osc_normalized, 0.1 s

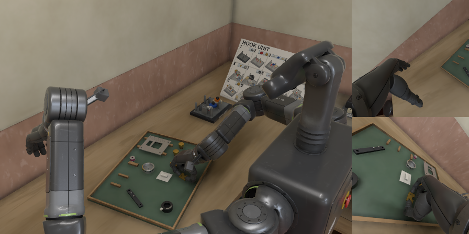R 406 -54 10, 3 -1 -100, 100 0 3, 13, tips 17 27 107, 17 65 108, 7 44 66, -9 40 59, -21 40 54. L 480 334 325, 0 0 -100, -100 0 0, 96, tips 15 12 123, 21 -106 124, 4 -106 125, -13 -107 122, -28 -104 102. Base. Camera -129 634 845, 53 -65 -55, -78 -63 -1

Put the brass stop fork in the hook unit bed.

[0.014, -0.031, 0.093, 0.000, 0.000, 0.000, 1.00, 0.000, 0.000, 0.000, 0.000, 0.000, 0.000, 0.000, 0.000, 0.000, 0.000, 0.000, 0.000, 0.000, 0.000, 0.000, 0.000, 0.000, 0.000, 0.000, 0.000, 0.000, -1.00, 0.000, 0.000, 0.000, 0.000, 0.000, 0.000, 0.000, 0.000, 0.000, 0.000, 0.000, 0.000, 0.000, 0.000, 0.000, 0.000, 0.000, 0.000]
